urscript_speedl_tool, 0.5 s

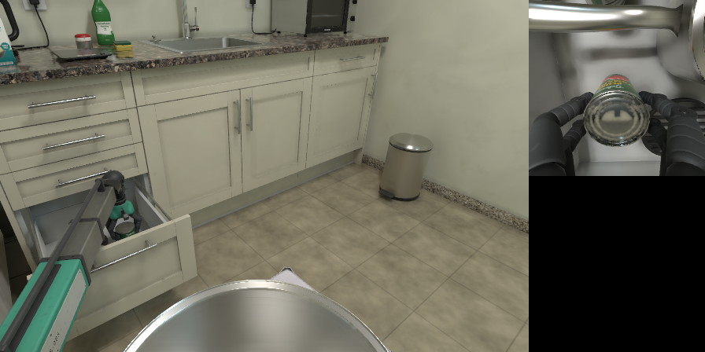R -557 850 1062, 0 100 0, -79 0 -62, 60, tips 19 -39 146, 18 38 146, -18 36 146, -18 -37 146. Camera 1119, 1 48 88, 100 -1 0

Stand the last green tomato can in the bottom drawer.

speedl(in_tool([0.000, -0.001, 0.002, 0.00, 0.00, 0.00]), a=5)
rq_move(117)
set_thumb([0.002, -0.075, 0.020])
set_index([-0.006, 0.102, 0.036])
set_middle([-0.006, 0.101, 0.038])
set_ring([-0.006, -0.103, 0.039])
